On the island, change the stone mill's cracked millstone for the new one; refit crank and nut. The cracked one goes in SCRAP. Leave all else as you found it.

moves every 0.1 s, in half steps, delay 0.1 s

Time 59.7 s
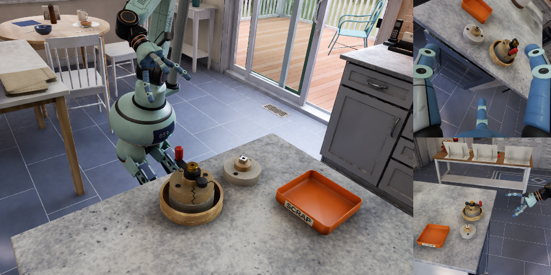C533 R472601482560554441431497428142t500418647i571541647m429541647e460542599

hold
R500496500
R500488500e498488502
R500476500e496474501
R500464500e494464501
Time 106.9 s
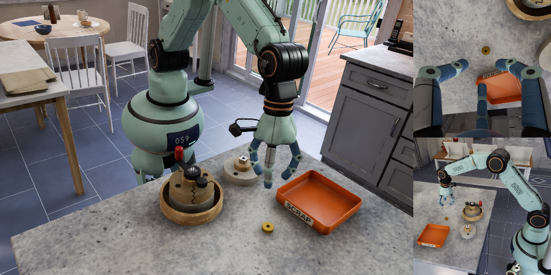C533 R538612387504598482537515592052t500466646i529517646m471517646e498523469

R417484549488534489500
R410494555490534490500
R407498557490534490500
R405498557490534488500
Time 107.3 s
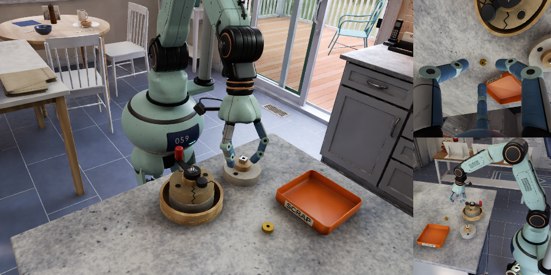C533 R519609398507596472560518578052t500466646i529517646m471517646e486510484

R405498559491534486500
R408500555491534486500
R424500546492528488500
R442498535495520493500
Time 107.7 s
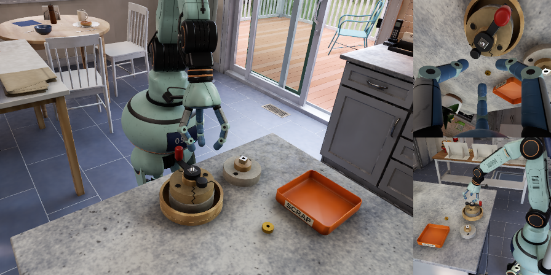C533 R499609409509592462580516558052t500466646i529517646m471517646e476502500

R467500520496512497500
hold
hold
R500500498
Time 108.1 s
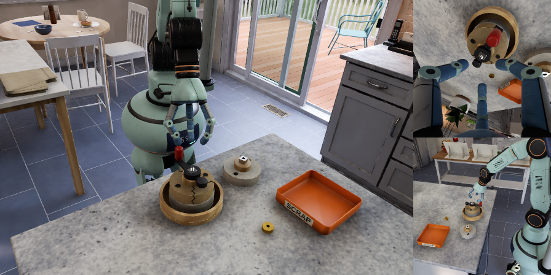C533 R493609413509591460584515552052t500466646i529517646m471517646e474500507

R500500498502500500500
R502506492510498502500
R503514484520498504500
R505522476529498506500
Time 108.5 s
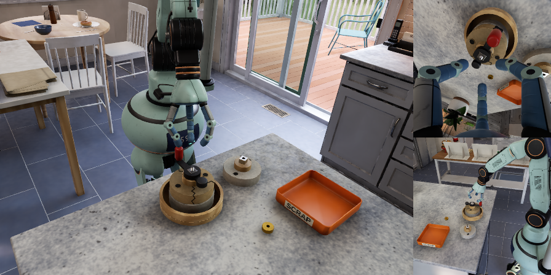C533 R493610412508593465584513553052t500466646i529517646m471517646e474501505

R505526473535498509500
R506528471537496509500
R505528473533496509500
R504530478526498505500
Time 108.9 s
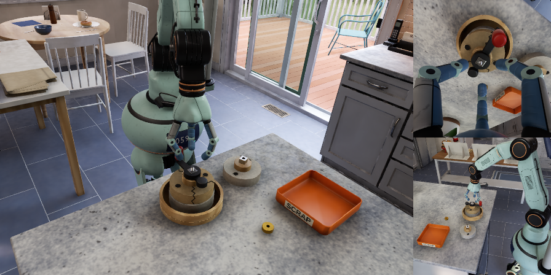C533 R494616407502599490582504557052t500466646i529517646m471517646e477506488

R503530486516500503500
R501530494508500502500
R500530500
R500530500
